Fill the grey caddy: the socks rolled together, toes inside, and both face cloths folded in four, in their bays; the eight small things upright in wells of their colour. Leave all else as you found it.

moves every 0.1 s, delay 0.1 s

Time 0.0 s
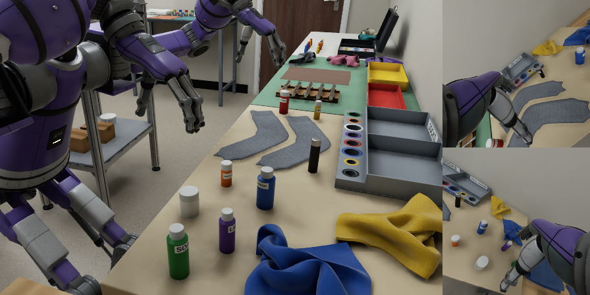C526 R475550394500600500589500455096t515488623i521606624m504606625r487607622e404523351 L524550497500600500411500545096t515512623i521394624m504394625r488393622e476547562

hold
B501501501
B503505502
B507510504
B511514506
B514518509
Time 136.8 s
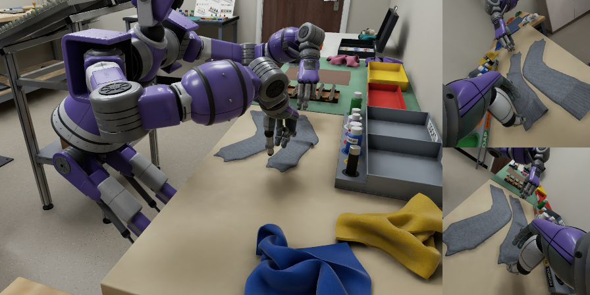C526 R532592451499600500557501582040t515519625i524574626m506574625r490540566e453552404 L564591530499600500514500599039t515480625i524426626m506426626r490459566e525571602

R500500500
R498500501 L498501500
R495500504500501500500 L494501501500499500500
R490500507500502499500 L489500503500498500500
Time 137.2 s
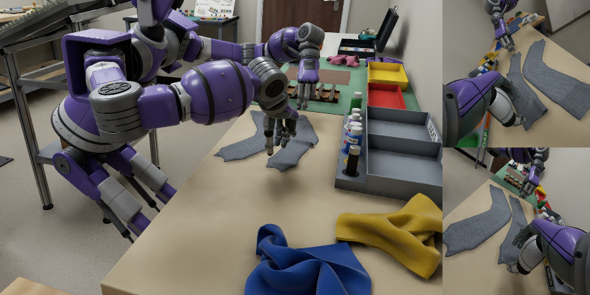C526 R531592451499600500557501582040t515519625i524574626m506574625r490540566e452552403 L564592530499600500514500599039t515480625i524426626m506426626r490459566e524571603

R485501511500503499500 L483500504500497500500
R481501514500504500500 L478501505500496499500
R479500516500504500500 L475501506500496500500
R476500517500505500500 L472501506500496500500e486496522
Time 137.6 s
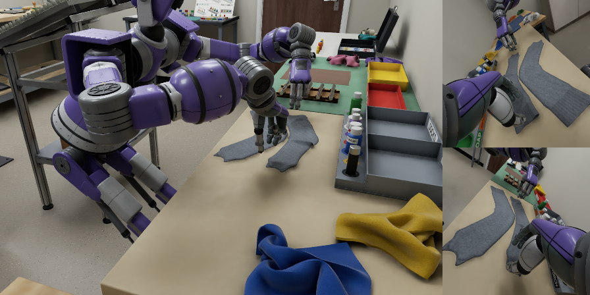C526 R526592455500600499561500579040t515519625i524574626m506575625r490540566e448552402 L557592531500600500509500600039t515480625i524426626m506426626r490459566e521572608

R476501517501505500500 L472501506500495500500
R476501517501505500500 L472502507500495500500
R476501517500505500500e488495498 L473502506499496501500
R477504517500505500500 L473505506499496501500
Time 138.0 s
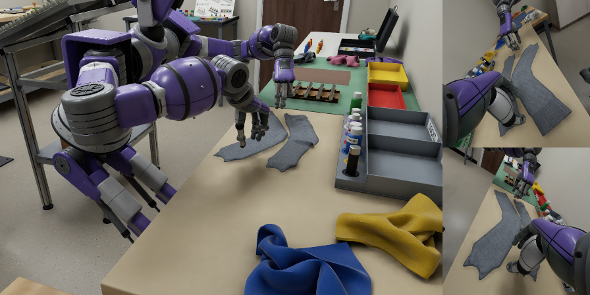C526 R514593464501600500568500574040t515519625i524574626m506575625r490540566e440551400 L543592535501600500501500600039t515480625i524426626m506426626r490459566e513569620

R479509516501504500500 L476510505500496500500
R485514510500503501500 L484515503500497500500
R494518504 L493518502
R499516501 L499515501
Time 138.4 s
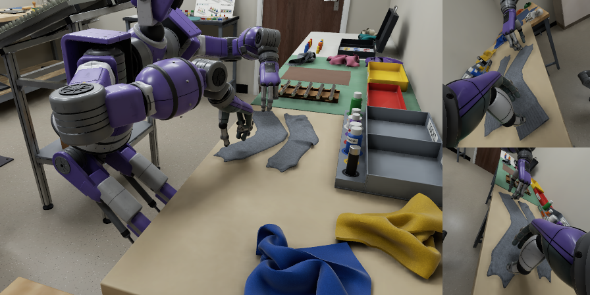C526 R506596469500600500572500570040t515519625i524574626m506575625r490540566e437551400 L535596536501600500496500600039t515480625i524426626m506426626r490459566e508568626

R500511500 L501510500
R500506500 L500506500
hold
hold
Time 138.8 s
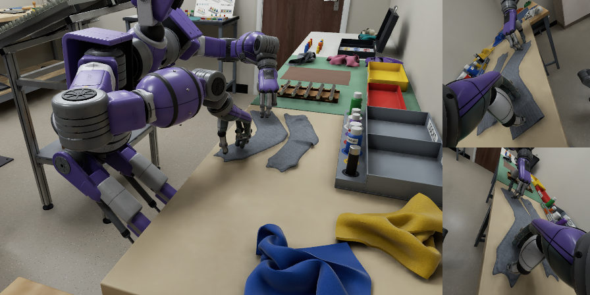C526 R506601470500600500572500570040t515519625i524574626m506575625r490540566e437553400 L534601537500600500496500600039t515480625i524426626m506426626r490459566e506569626

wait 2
R500502500 L500502500
R500503500 L500503500
R500503500 L500503500
R500502500 L501502500
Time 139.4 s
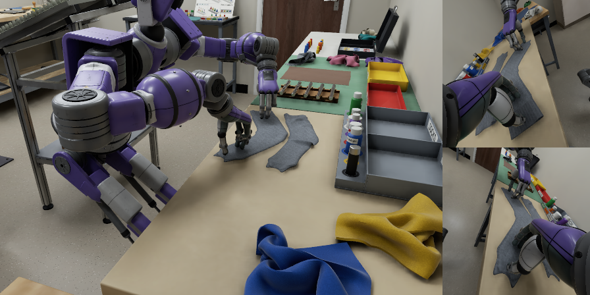C526 R506602470500600500572500570040t515519625i524574626m506575625r490540566e437554400 L534602537500600500496500600039t515480625i524426626m506426626r490459566e506569627

R500503500 L501502500
R500503500 L500503500
R500503500 L500503500
R500503499500500500500 L500503500m500499500
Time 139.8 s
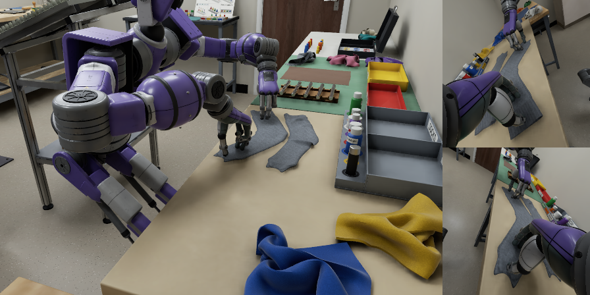C526 R506603470500600500572500570040t515519625i524574626m506574625r490540566e437554400 L534603537500600500496500600039t515480625i524426626m506426626r490459566e506569627

hold
Ri500501500 Li500499500
Lm500499500
hold
Rt500501500i500499500 Lt501499500i500500499
Rt500505500i500495500m500496500 Lt500494500i500505500m500505500
Li500504500
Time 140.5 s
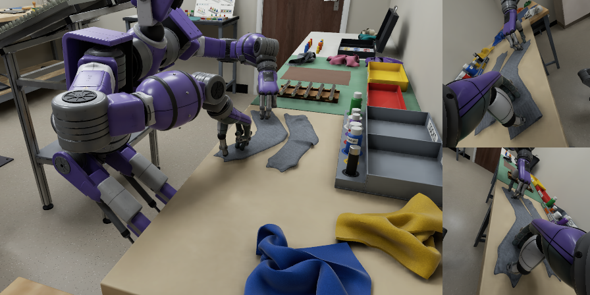C526 R506603470501600500572500570038t515520625i524573626m506574625r490540566e437554400 L534603537501600500496500600037t515480625i524427625m506427625r490459566e506569626

R500502500t500505500i500494500m500496500 Li500504500m500505500
Rt500505500i500494500m500496500 Lt501495500i500505500m500505500
Rt500505500i500494500m500496500 Lt501495500m500505500
Rt500505500i500494500m500496500 Lt501494500i500504500m500505500
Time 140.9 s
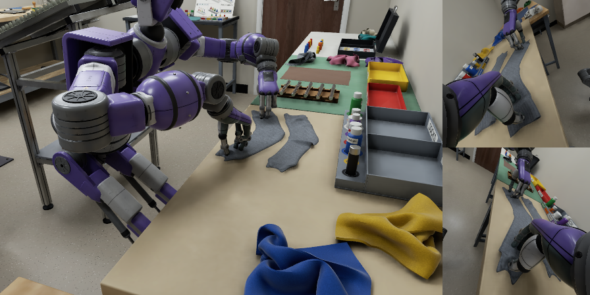C526 R506603470501600500572500570028t515525625i524567626m506569625r490540566e437554400 L534603537501600500496500600027t515475625i524432625m506433625r490459566e506569626

Rt500505500i500494500m500495500 Lt500494500i500505500m500505500
R500503499t500505500i500494500 L500502500t500494500m500505500
Rt500505500i500493500m500495500 Lt500494500i500505500m500505500
Rt500505500i500493499m500495500 Lt500494500i500505500m500505500
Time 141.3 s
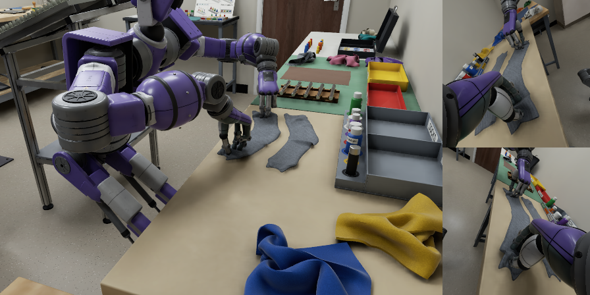C526 R506603470501600500572499570015t515532625i524560626m506563625r490540566e437554400 L534603537501600500496500600014t515468625i524438625m506439626r490459566e506569626

Rt500505500i500493499m500495500 L500503500t500494500i500505500m500505500
Rt500505500i500493500m500495500 Lt500494500i500506500m500506500
R499502500t500506500m500495500 Lt500493500i500506500m500506500
Rt500506500i499493499m500495500 Lt501493499i500506499m500506499
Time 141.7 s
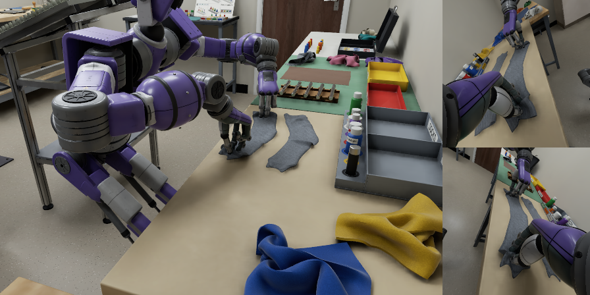C526 R506603470501600500572500570003t515537625i524553626m506558626r490540566e437554400 L534603536501600500496500600003t514462625i524443626m506444626r490459566e506569626

R500503499t500507499i499494498m500494499 Lt501492499i499507499m500507499
Rt500508499m500494499 L500503501t500497499i499507499m500502499
Rt500503499i499498499m500493499 Li499507499
Rt501511496i498494498m499495497 Lt501490497i498506498m499506497
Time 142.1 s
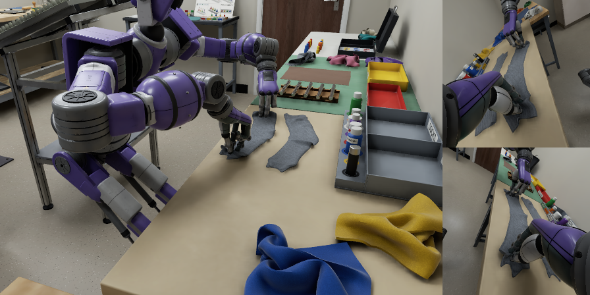C526 R506603470501600500572500570000t514538626i525551626m507555626r490540566e437554400 L534603536501600499496501600001t515462626i525447627m507445626r490459566e506569626

R500503499t502522492i496489496m499490495r500500497 Lt502479492i497510496m499511495r500500498
R499502499t504532486i495484493m499486492 Lt504469486i496514493m498516492r500500497
R500502499t504533485i495484493r500500497 L501502501t504467484i496516492m498517491r500500497
Rr500500497 Li495516493r500500497
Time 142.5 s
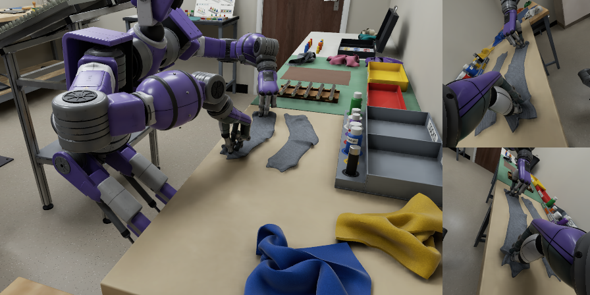C526 R506603470501600500572500570000t513539625i521551626m510554625r490540563e437554400 L534603536501600500496500600000t516460625i527447626m510446626r490459563e506569626

Ri498482492 L500503501t502468485i493514494r500500497
R500503500r500500497 Lr500500497
Rr500501497 Li495514494r500499497
Ri495485493 Lr500499497
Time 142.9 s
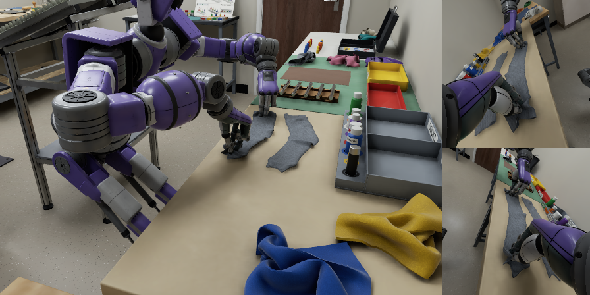C526 R506603470501600500572500570000t513539625i524549625m509554625r490540560e437554400 L534603536501600500496500600000t514460625i524448626m508446626r490459560e506569627

R500502499r500501498
Rt505533485r500501498 Li494513494r500499498
Ri495491495m495485492
R500503500i497495497r500501499 Lr500499499
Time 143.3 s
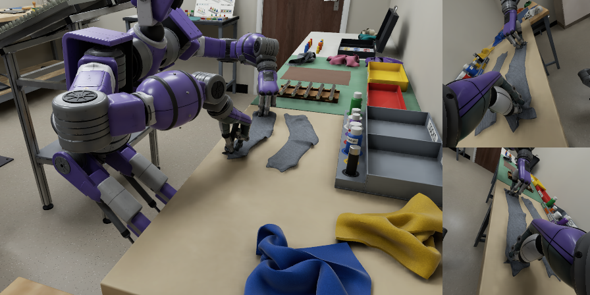C526 R506603470501600500572500570000t513542625i522542622m510556626r490542557e437554400 L534603536500600500496500600000t514460625i525449626m508446626r490458556e506569627

Ri497493496r500501499
Ri499491496
hold
Ri498493496
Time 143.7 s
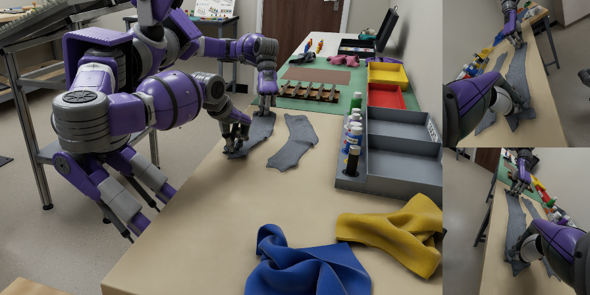C526 R506603470501600500572500570000t511542625i521541622m510556626r490543556e437554400 L534603536501600500496500600000t514460625i525449626m508446626r490457556e506569627

R500502499 L501504501
hold
hold
R501499499i499493496 L501500501501501500500
R501496499500499500500 L501497501
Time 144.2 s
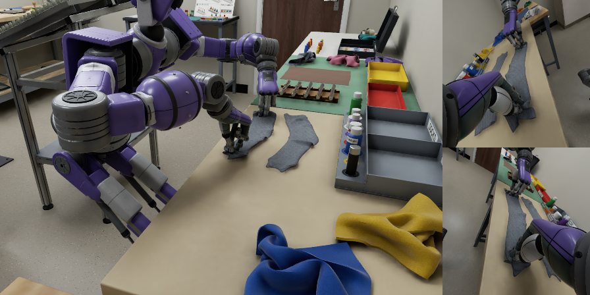C526 R506603470500600500572500570000t511542625i520541622m509556626r490543556e437554400 L534603537501600500497500600000t514460625i525449626m508446626r490457556e506569626

R502490499500497500500 L502491500500502500500
R502485499500497500500 L502486499500504500500
R502482499500497500500 L502482499500504501500
R503479498500496501500 L502479499500504501500
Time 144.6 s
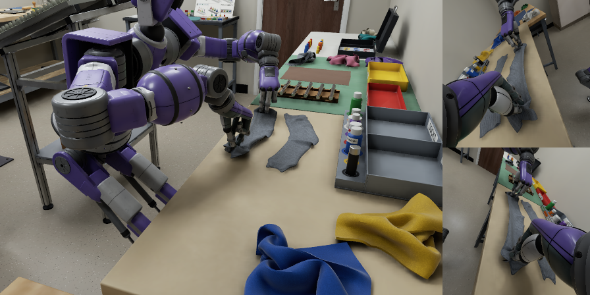C526 R507598469501600500569500572000t511542625i521541622m510556626r490543556e437553400 L535598536500600500501500600000t514460625i525449625m508446626r490457556e507569625

R503478498500495501500 L503478500500505500500
R503478499500495500500 L503479499501505500500
R503482499500496500500 L502482499501504500500
R502485499500497501500 L502485500500503500500
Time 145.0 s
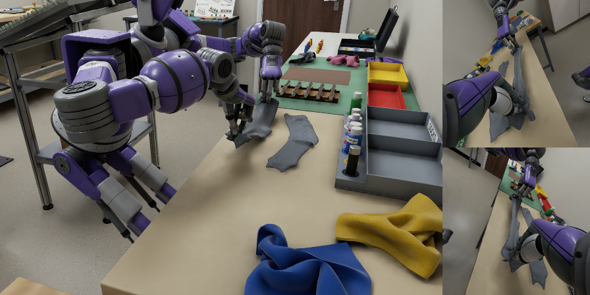C526 R508588469500600500563500577000t511542625i521541622m509556626r490543556e440550400 L536588536500600500508500600000t514460625i525450625m508446626r490457556e512568621

R501490499500498501500 L502489500500502500500
R501494500 L501494500
R501497499 L500497500500501500500
hold
